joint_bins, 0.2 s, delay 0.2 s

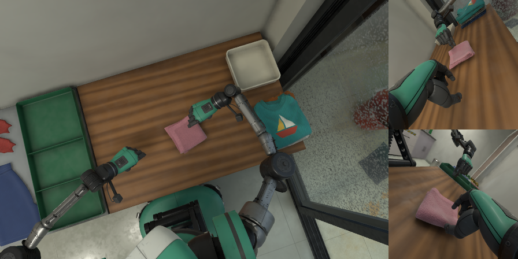R joints 62 53 -56 71 130 -87 -93, 500 -229 56, -9 40 -91, -17 90 41, 26, tips 15 19 124, 15 75 125, 6 44 74, -10 41 64, -22 39 59. L joints 75 60 -79 125 81 -39 -8, 426 41 87, 7 -20 -98, -36 91 -21, 20, tips 15 -22 124, 15 -72 125, 7 -43 74, -10 -40 66, -21 -39 59. Torso joints 203. Base. Camera 301 -155 1164, 16 -5 -99, -32 -95 0

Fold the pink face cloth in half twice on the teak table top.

130 129 129 129 128 126 130 66 128 128 128 128 128 128 128 128 128 128 128 128 128 128 128 128 128 128 128 128 128 128 53 128 128 128 128 128 128 128 128 128 128 128 128 128 128 128 128 128 128 128
